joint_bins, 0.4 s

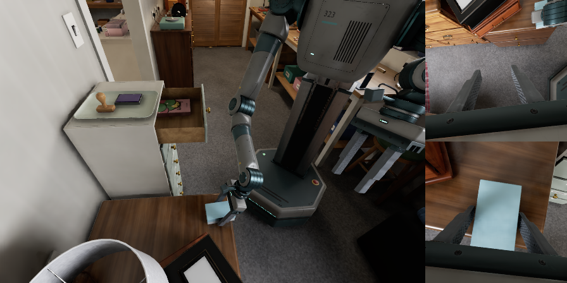R joints 32 3 -56 60 3 -78 -90, 642 -89 22, 32 -28 -91, -65 -76 0, 87. L joints 76 51 -78 138 -120 93 43, 529 217 444, 42 -3 -91, -59 -77 -25, 61. Torso joints 720. Camera 969 132 833, -56 -46 -69, -65 76 2

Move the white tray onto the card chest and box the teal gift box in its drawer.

128 128 128 127 128 128 128 162 128 128 128 128 128 128 128 122 128
